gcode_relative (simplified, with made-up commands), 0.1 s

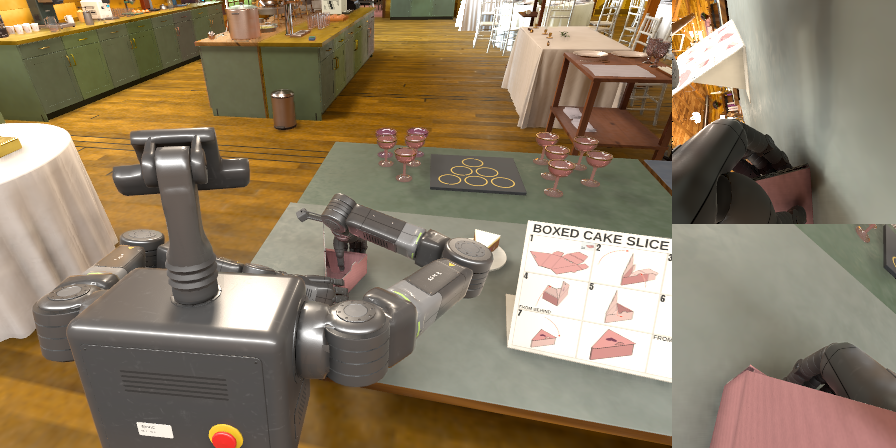R 539 -154 805, -15 3 -99, 97 -18 -16, 20, tips 15 28 122, 21 62 123, 4 64 123, -12 64 120, -27 68 108. L 402 -134 802, 74 -23 -63, 30 95 0, 26, tips 15 -27 124, 21 -67 125, 4 -68 125, -12 -70 122, -28 -68 109. Base. Camera -343 -259 1508, 83 12 -54, 12 -99 -3

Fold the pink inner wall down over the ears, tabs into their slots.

T1 G91 G1 X-0.3 Y-0.2 Z-2.2 A-0.3 B-1.7 C0.0 S22.6
T1 M100 (thumb) -0.1 -1.2 0.0
T2 G91 G1 X0.0 Y0.0 Z0.0 A0.0 B0.0 C0.0 S11.0
